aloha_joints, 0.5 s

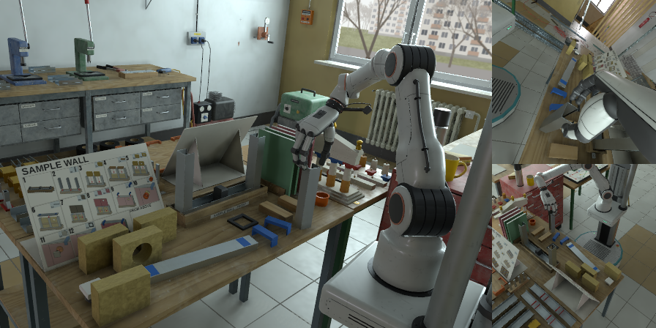R joints 45 29 85 0 104 -157, 504 -289 255, 0 0 -100, 32 95 0, 65, tips 21 23 176, 34 110 178, 9 109 178, -14 57 94, -30 56 84. Torso joints 524. Base. Camera -141 936 759, 56 -74 -36, -77 -63 9
[0.787, 0.505, 1.479, 0.004, 1.812, -2.746, 0.48, 0.021, 0.023, 0.176, 0.034, 0.110, 0.178, 0.009, 0.109, 0.178, -0.014, 0.057, 0.094, -0.030, 0.056, 0.084, 0.524, 0.000, 0.000, 0.000]

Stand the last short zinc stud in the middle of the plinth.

[0.786, 0.531, 1.514, 0.042, 1.740, -2.749, 0.48, 0.021, 0.022, 0.176, 0.034, 0.110, 0.178, 0.009, 0.109, 0.178, -0.014, 0.057, 0.094, -0.030, 0.056, 0.084, 0.524, 0.000, 0.000, 0.000]
